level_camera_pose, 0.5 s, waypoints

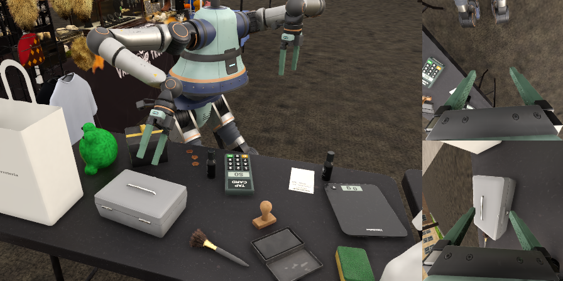R -184 520 804, -28 72 -64, 30 70 65, 80. L 299 386 1233, 0 100 0, 69 0 72, 80. Camera 645, 0 50 87, 100 0 0
R454630451472572436530570565080 L575596558500600500569500572080

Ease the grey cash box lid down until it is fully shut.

R455609453
